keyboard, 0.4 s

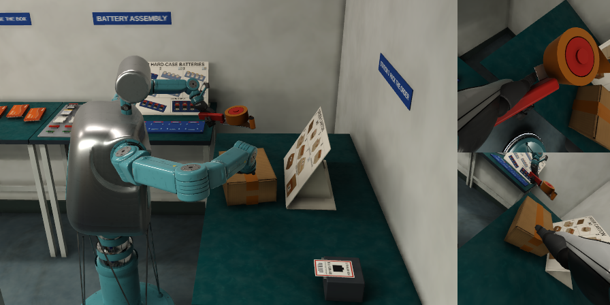R 48 926 1554, 0 100 -3, 22 3 98, 29, tips 56 104 74, 27 144 97, 4 153 102. L -100 939 2170, 14 37 -92, -48 -79 -39, 0, tips 64 -97 78, 21 -40 75, 5 -40 68. Base. Camera 1066, -1 45 90, 100 1 0

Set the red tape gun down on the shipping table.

L> a33 f3 s33 k7 q16 j21
